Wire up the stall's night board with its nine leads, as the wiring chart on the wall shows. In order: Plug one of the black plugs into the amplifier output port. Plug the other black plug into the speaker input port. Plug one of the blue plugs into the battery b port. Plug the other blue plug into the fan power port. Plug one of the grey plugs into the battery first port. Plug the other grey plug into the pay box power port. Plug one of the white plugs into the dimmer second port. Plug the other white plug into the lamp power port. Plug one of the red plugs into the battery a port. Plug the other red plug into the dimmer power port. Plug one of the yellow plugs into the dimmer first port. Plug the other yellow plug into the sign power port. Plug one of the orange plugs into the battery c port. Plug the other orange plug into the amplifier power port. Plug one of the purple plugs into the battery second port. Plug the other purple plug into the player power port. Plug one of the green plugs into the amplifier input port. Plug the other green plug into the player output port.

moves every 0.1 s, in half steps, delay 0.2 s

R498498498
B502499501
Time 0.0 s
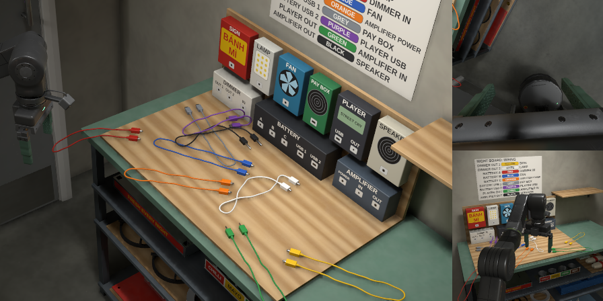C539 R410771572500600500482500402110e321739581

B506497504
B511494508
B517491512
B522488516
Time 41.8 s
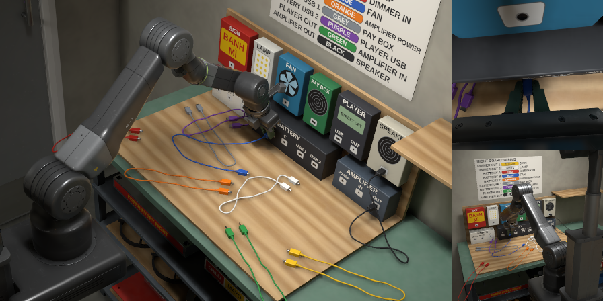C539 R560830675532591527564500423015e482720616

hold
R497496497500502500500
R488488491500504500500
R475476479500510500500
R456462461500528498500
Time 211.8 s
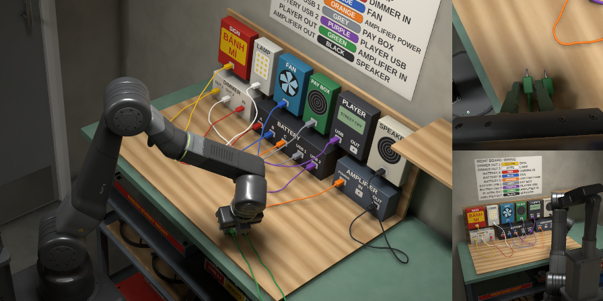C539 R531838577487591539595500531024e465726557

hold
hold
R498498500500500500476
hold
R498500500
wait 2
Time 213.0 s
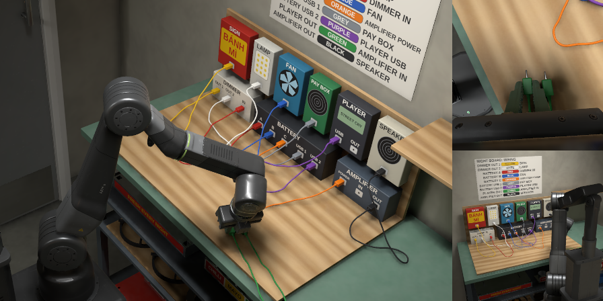C539 R531837578487591539595500531015e465726557

R562426519500530500500
R584428526502540500500
R597438529502546500500
R603450530502550500500
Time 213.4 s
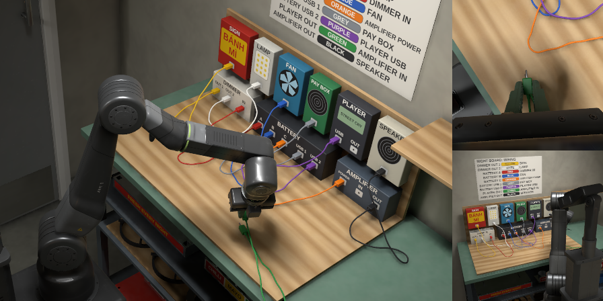C539 R541823581494591540599500514015e462725557

R608456531502552500500
R609460531502552498500
R610464532502554498500
R612470532502554498500
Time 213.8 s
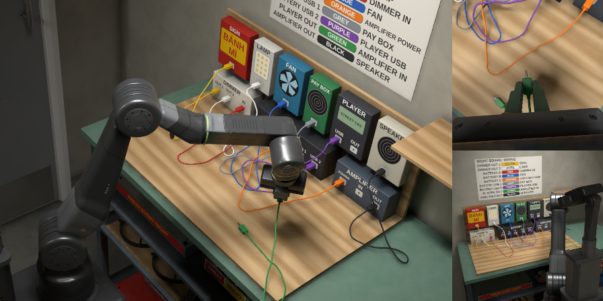C539 R565812587509591540597501476015e469728560

R614478532502554498500
R612492532502552498500
R606510531502548498500
R583548530500534498500
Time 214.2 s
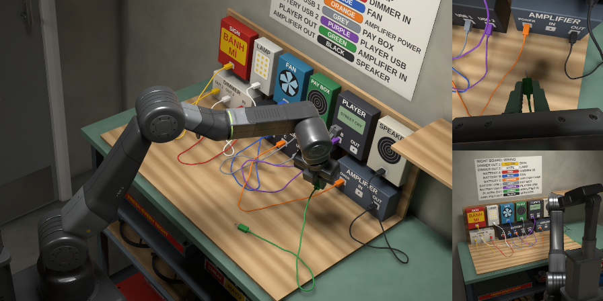C539 R591807594525591534579501439015e482736565

R555580526500518498500
R538586524
R530574526
R521552522
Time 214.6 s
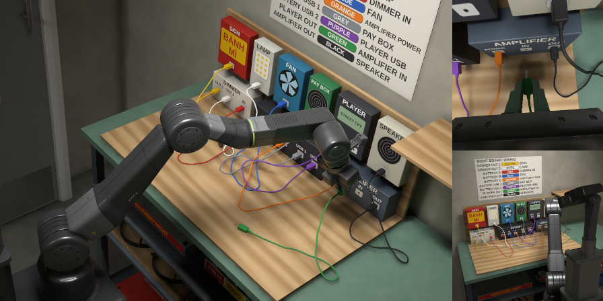C539 R607819601532591527564501423015e496749573

R514528515
R506510507
hold
hold
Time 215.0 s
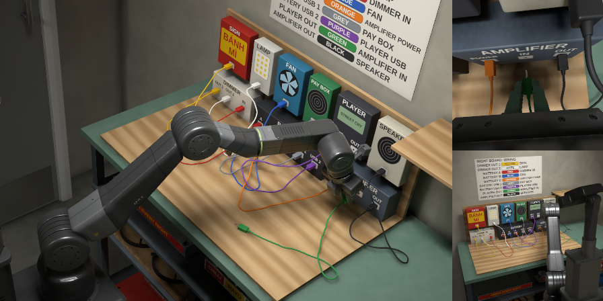C539 R612829605532590527564500423015e502756576

hold
hold
R508496506
R516496515
R514498515
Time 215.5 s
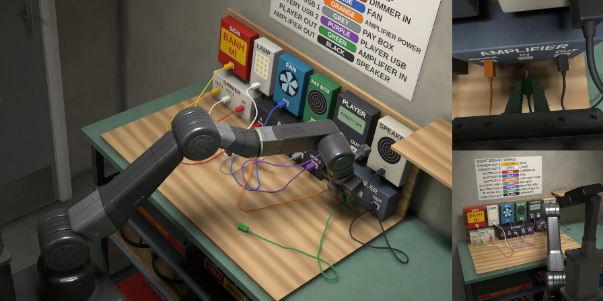C539 R613829605533590528564500423015e503757576

R511498512
R511498512
R511498512
R511498512
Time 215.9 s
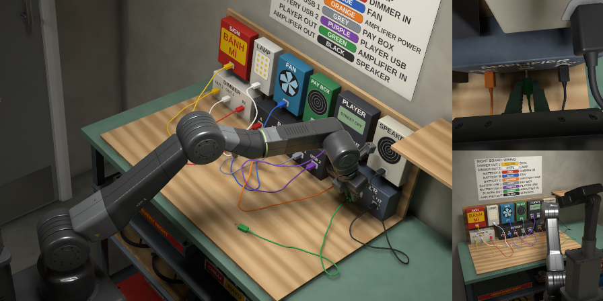C539 R616829608532591527564500423015e506761578

R513498513
R516498515
R516498517
R513498513
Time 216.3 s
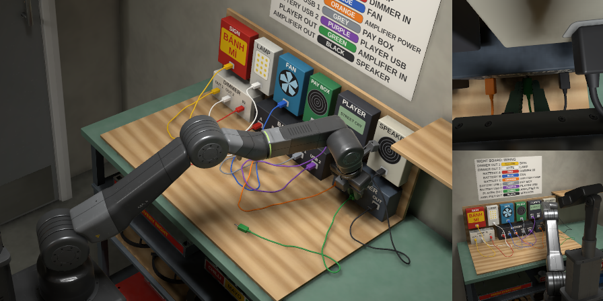C539 R618829610531591527564501423015e508765579

hold
R505498505
R500498502
R498498500
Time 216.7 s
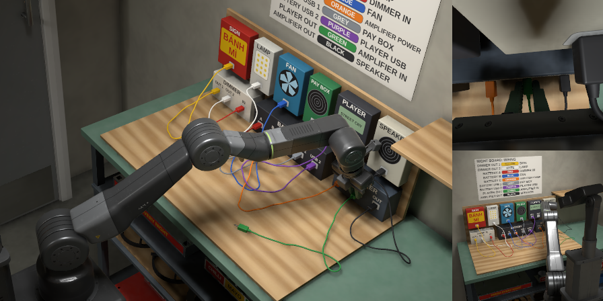C539 R619829611531591527564501423015e510768580

hold
hold
R498496500500500500500
hold
hold
